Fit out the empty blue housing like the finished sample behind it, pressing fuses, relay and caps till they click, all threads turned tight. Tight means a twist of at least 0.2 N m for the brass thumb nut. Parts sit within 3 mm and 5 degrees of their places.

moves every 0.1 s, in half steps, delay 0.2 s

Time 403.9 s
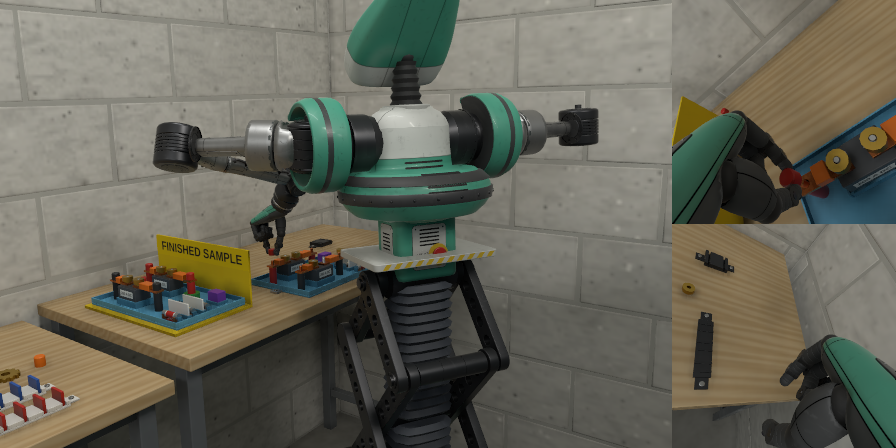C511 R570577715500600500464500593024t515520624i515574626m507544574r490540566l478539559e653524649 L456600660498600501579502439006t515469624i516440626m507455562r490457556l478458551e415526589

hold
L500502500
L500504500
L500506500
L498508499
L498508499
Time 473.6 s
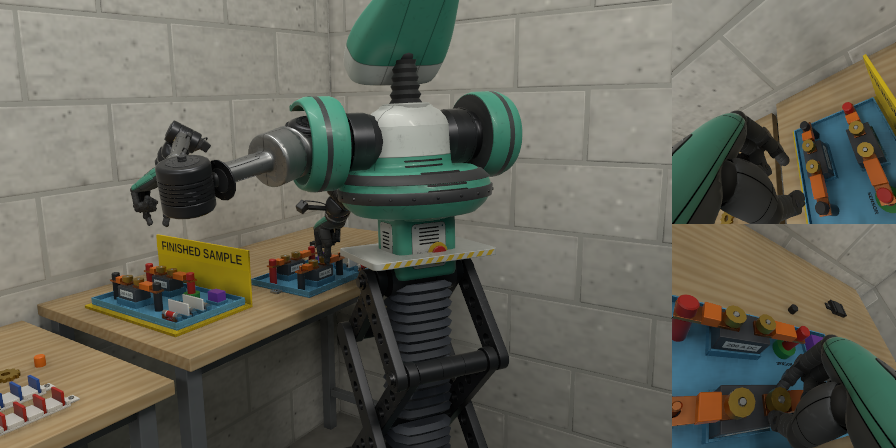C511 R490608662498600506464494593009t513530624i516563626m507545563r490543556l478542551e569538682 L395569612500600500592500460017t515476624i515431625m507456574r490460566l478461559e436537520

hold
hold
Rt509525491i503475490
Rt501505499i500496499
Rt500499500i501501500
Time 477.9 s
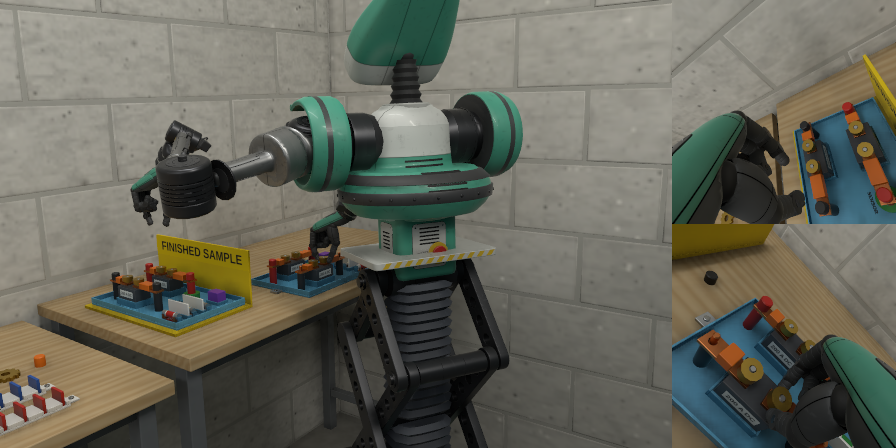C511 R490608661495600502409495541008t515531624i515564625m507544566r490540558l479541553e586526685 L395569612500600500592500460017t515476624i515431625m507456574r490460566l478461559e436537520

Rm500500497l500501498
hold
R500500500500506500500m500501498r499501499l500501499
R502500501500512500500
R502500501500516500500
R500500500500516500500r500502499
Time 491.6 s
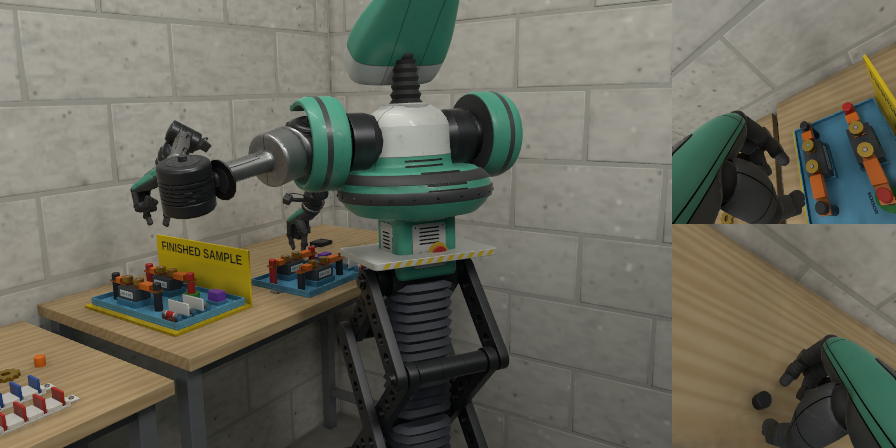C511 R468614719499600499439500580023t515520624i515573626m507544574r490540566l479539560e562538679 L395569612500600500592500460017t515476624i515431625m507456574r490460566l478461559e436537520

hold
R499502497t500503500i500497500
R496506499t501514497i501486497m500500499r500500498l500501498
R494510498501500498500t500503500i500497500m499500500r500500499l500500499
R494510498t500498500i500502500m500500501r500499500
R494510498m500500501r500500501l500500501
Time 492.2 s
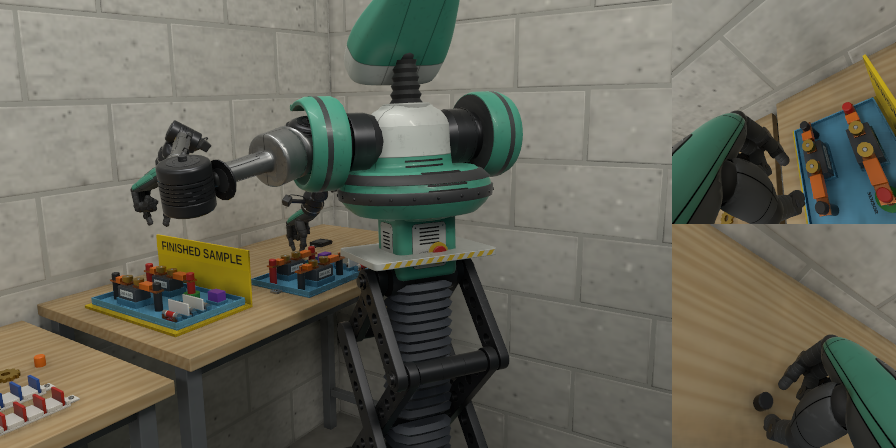C511 R468615719500600500439500580011t515528623i516565624m506543573r490540565l479539559e561539678 L395569612500600500592500460017t515476624i515431625m507456574r490460566l478461559e436537520

R494508500
R496508499
R498510499
R500510500
R500510500
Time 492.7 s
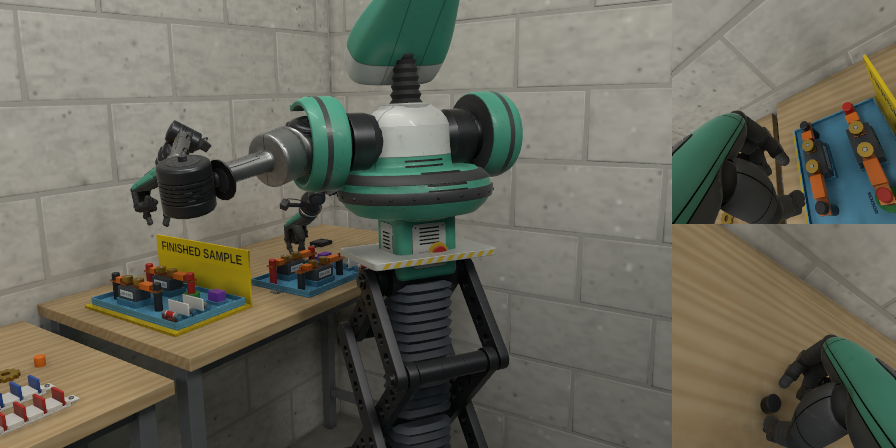C511 R466618719500600500439500580019t515523624i515571625m506543574r490540566l479539560e559540677 L395569612500600500592500460017t515476624i515431625m507456574r490460566l478461559e436537520

R500508500
R500510500
R500510500
R500510500
R500508500
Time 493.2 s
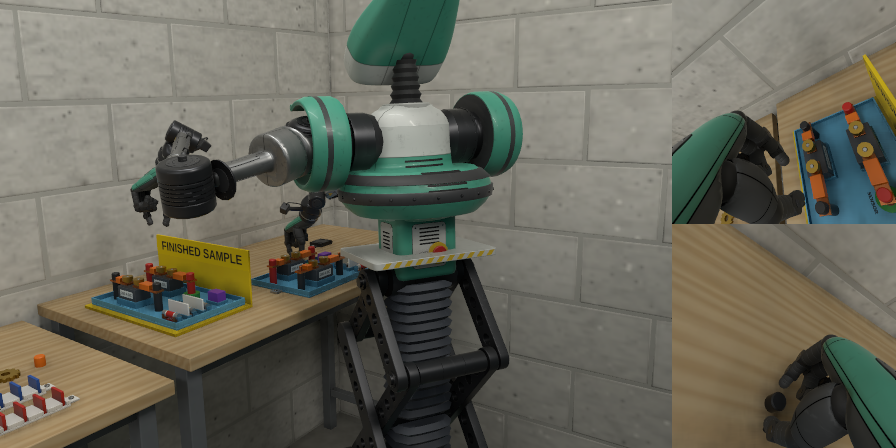C511 R466621719500600500439500580020t515523624i515571625m506543574r490540566l479539560e558542676 L395569612500600500592500460017t515476624i515431625m507456574r490460566l478461559e436537520

R500508500
R502508501t500501500
R500500500t501509499i501492499m500500498r500500498l500500499
Rt502517496i502484496m500500497r500500497l500500497
Rt502521494i503480494m500500497l501500497
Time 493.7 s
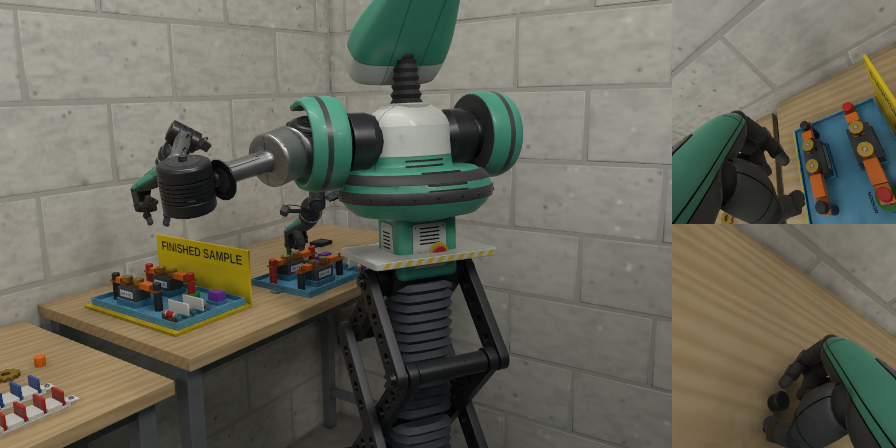C511 R466622719500600500439500579017t515524624i516569625m506543574r490540566l479539559e558543676 L395569612500600500592500460017t515476624i515431625m507456574r490460566l478461559e436537520

Rt501517495i502485495m500500497r500500497
R503498499m500500497r500500497l501501498
Ri501486496m500500497l501500498
Rt501509498i500491498m500500497r500500497l500500498
R500498500t501500500i500499500m500500497l500500498
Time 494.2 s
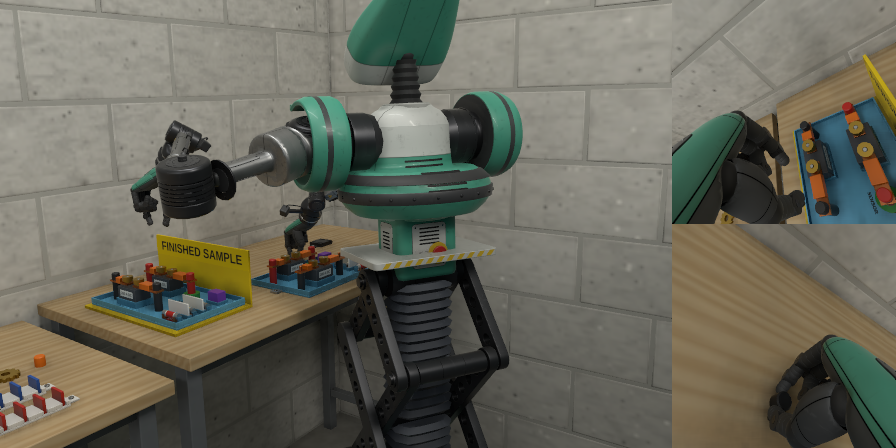C511 R466622719500600500439500580004t515533623i516561624m507544568r490540561l479540555e558543676 L395569612500600500592500460017t515476624i515431625m507456574r490460566l478461559e436537520

R501492498t501501500m500500497r500500497l500500498
R502476490m500500497l500501498
R502460473500498500500t500505499i500495499r500501498
R504452446500494500500m500501498l500501499
R508448426500492500500t500506499i500494499r499502499l500501499
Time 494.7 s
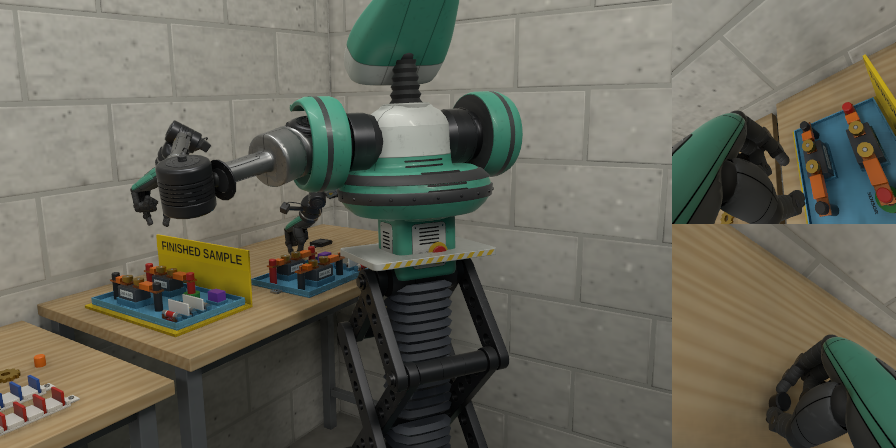C511 R467616715500600500439500579006t516532623i516562624m507544564r491541557l479541552e560540678 L395569613500600500592500460017t515476624i515431625m507456574r490460566l478461559e436537520

R511446412498492499500t501507498i501493498
R511444408498490499500t501509498i501491497
R511446403498490499500t501510497i502489496r500501499
R510452400500490500500t501512497i502488496
R511462397498490499500t501514496i502487496r500501499
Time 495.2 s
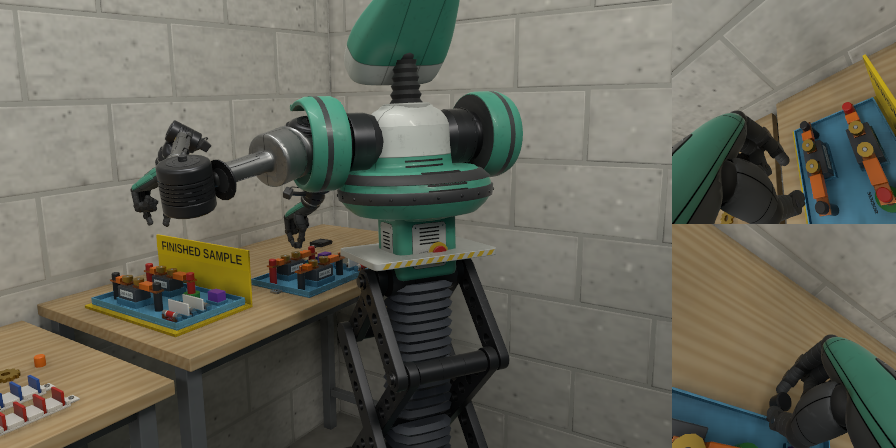C511 R469603694499600500433499574005t515533623i516561624m507545563r490542557l478541551e569530682 L395569612500600500592500460017t515476624i515431625m507456574r490460566l478461559e436537520

R512468395498490499500
R510472394498490499500i502486496
R511478392499488497500t501514496i502485495
R511488390499488497500
R512500395500490500500
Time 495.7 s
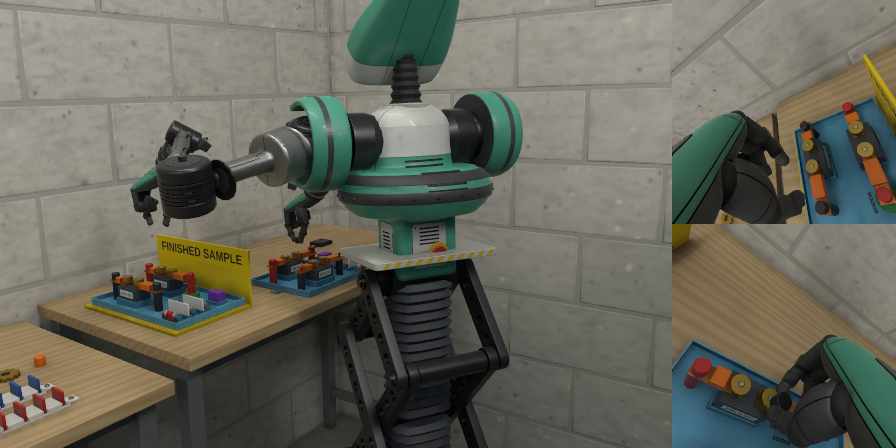C511 R473595667499600500426500568004t515533624i516561625m507545563r490543556l478541551e568525683 L395569612500600500592500460017t515476624i515431625m507456574r490460566l478461559e436537520

R510516405500490500500
R510526422498492499500t501513496i502487496
R507526445498494499500t501507498i501492498
R504520467t501505499i501494499
R501512486i501494498
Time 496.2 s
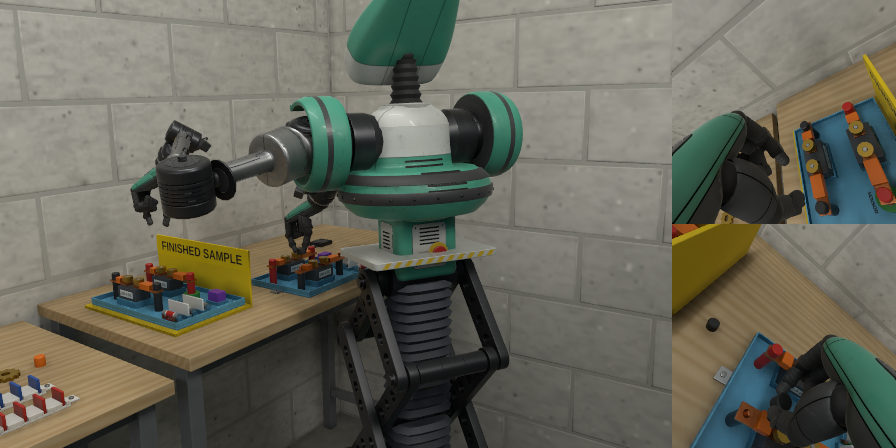C511 R475599643500600500421500561005t515533624i515561625m507545563r490543556l478541551e561528680 L395569612500600500592500460017t515476624i515431625m507456574r490460566l478461559e436537520

Ri501493498
Rt501507498i501492498
hold
R500500500
R498504499
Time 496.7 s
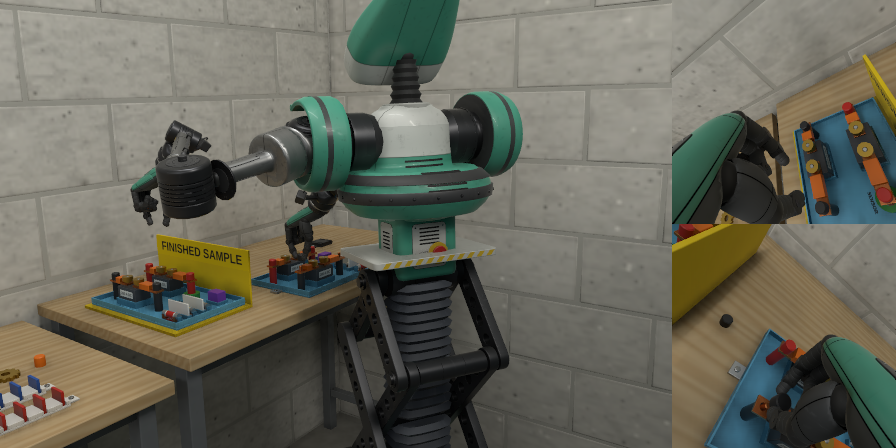C511 R475600642500600500421500561005t515533624i516561625m507545563r490543556l478541551e560529679 L395569612500600500592500460017t515476624i515431625m507456574r490460566l478461559e436537520

R499508497501500503500
R499508497
R499510497501498503500
R499510497
R501510498
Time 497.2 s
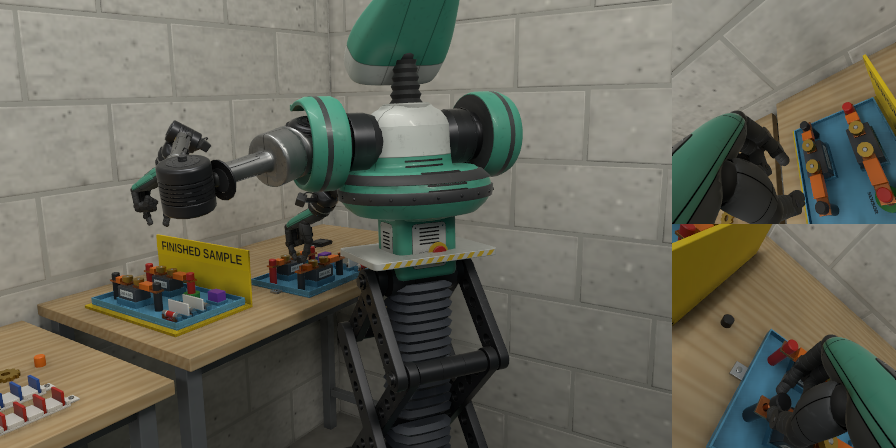C511 R475602642498600501421498561005t515533624i515561625m507545563r490543556l478541551e560530679 L395569612500600500592500460017t515476624i515431625m507456574r490460566l478461559e436537520

R500508500
R500508500
R500506500
R500506500
R500506500
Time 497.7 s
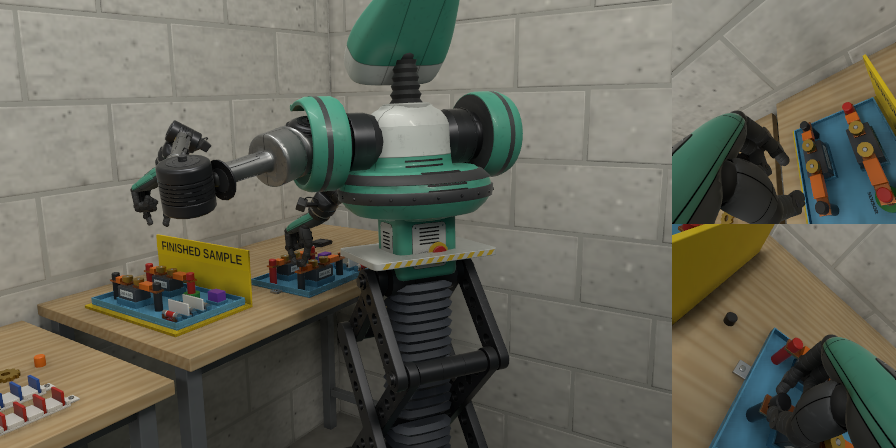C511 R475604642498600500421498561005t515533624i515561625m507545563r490543556l478541551e560531679 L395569612500600500592500460017t515476624i515431625m507456574r490460566l478461559e436537520

R502508501
R502508501
R500508500
R500508500
R500506500
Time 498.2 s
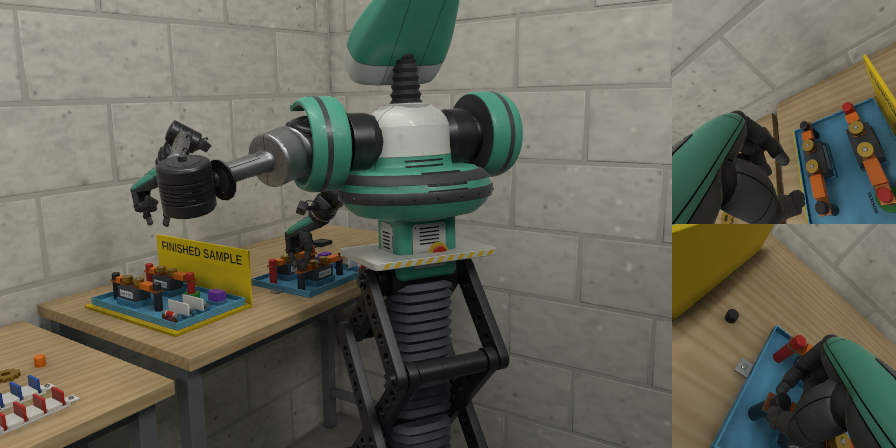C511 R475607642498600500421498561005t515533624i515561625m507545563r490543556l478542551e559532679 L395569612500600500592500460017t515476624i515431625m507456574r490460566l478461559e436537520

hold
Rt500509498i501491497
Rt500510497i502489496
Rt500512497i502487496
Rt500507498i501493498
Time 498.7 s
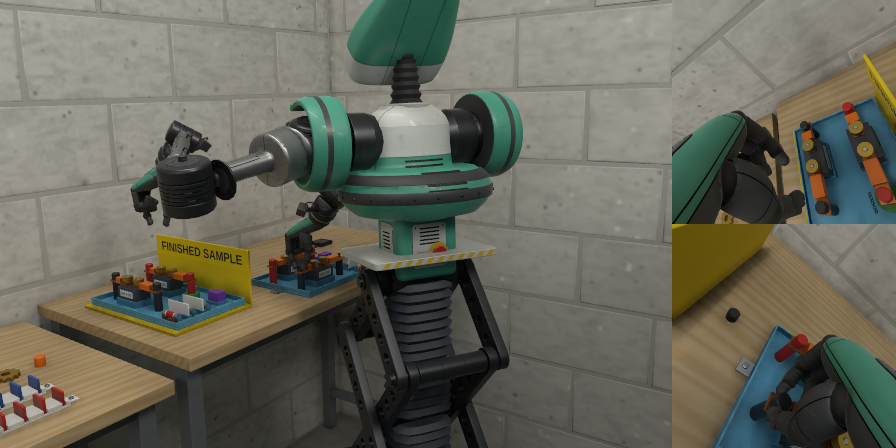C511 R475607642498600501421498561005t515533624i516560625m507545563r490543556l478541551e559532679 L395569612500600500592500460017t515476624i515431625m507456574r490460566l478461559e436537520

R502498501t501501500i500499500
Rt501499500i500501500
R500498500t501498500i500502500
R500494500t500498500i500502500
R501486503t500498500i500503500
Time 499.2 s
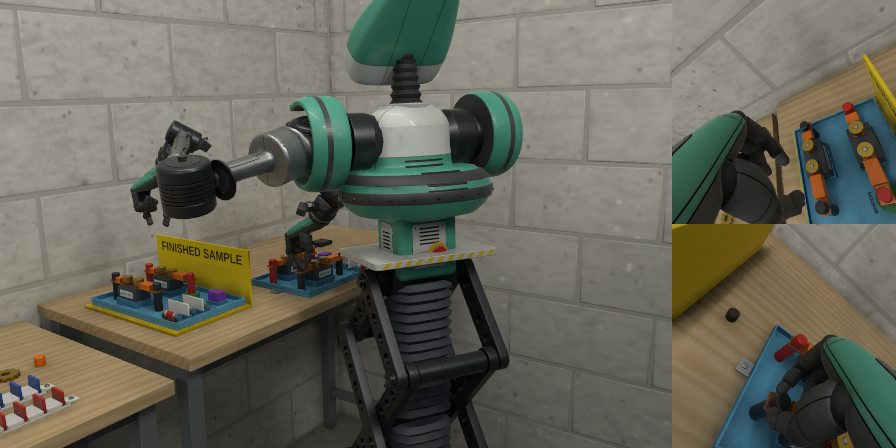C511 R475607642498600500421498561008t515531624i516563625m507545563r490543556l478541551e559532679 L395569612500600500592500460017t515476624i515431625m507456574r490460566l478461559e436537520

R503478503t500497500i500503500m500500501r500500501l500500501
R503476503t500497500i500503500m500500502r500498504
R504480501m500498507r500499503l501498505
R502488501m500498508r500498507l500499504
Rt500499500m500498505l500499502
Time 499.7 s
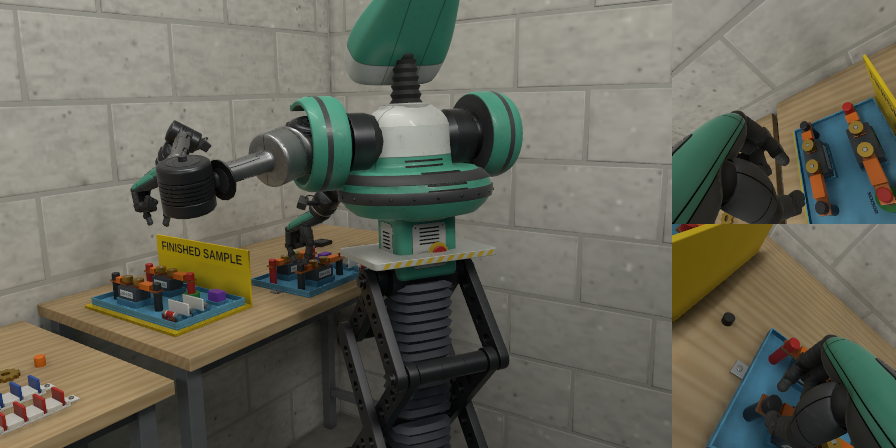C511 R476602643498600501421498561013t515527624i516567625m507544566r490541559l478541553e561529680 L395569612500600500592500460017t515476624i515431625m507456574r490460566l478461559e436537520

Rm500500502r500499505l500500502
Rm500500502
Rt500505500i500496500m499501503r500500502l501499504
R499502502
Ri500495500
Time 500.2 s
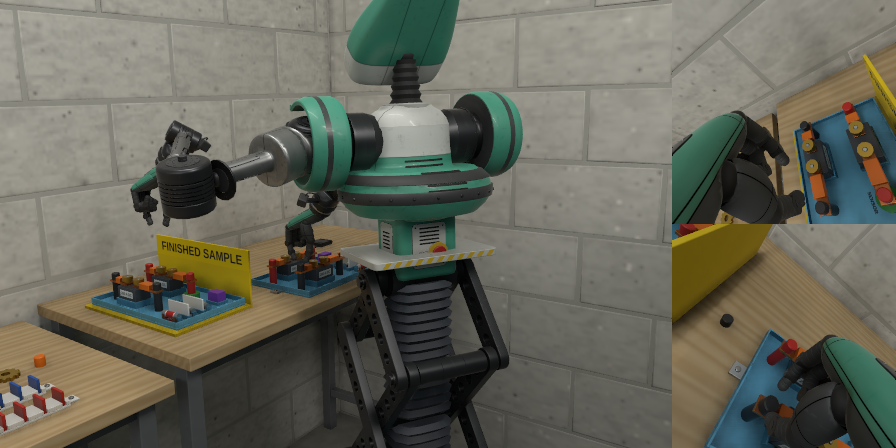C511 R476602643498600500421498561012t515527624i516566625m507542573r490540566l478540558e561529680 L395569612500600500592500460017t515476624i515431625m507456574r490460566l478461559e436537520

R500502500t500504500i500495500m500501501
Rt500504500i500495500
Rt500504500i500495500
Rt500504500i501495500
Rt500504500i501495500
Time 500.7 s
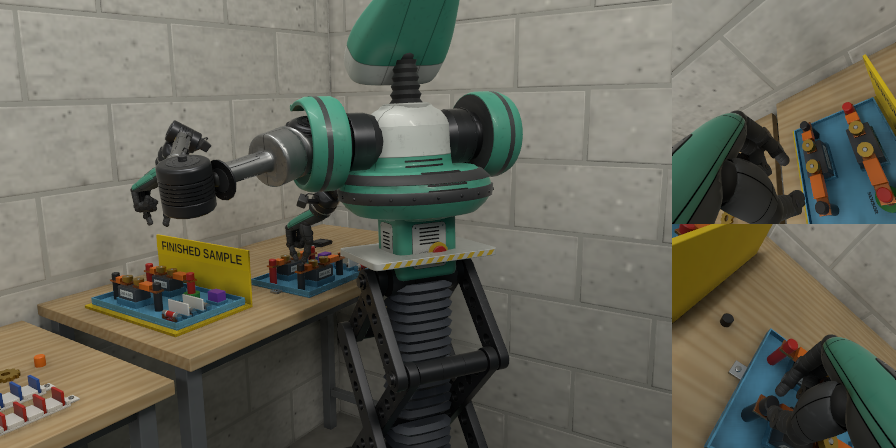C511 R475602643498600501421498561001t515535624i516558626m506544574r490540566l479539560e561529680 L395569612500600500592500460017t515476624i515431625m507456574r490460566l478461559e436537520

Rt500504500i501495500
Rt500504500i500495500
R500502500t500504500
R500506500t500502500
R500510500t500506498i501493498m500500499r500500499l500500499
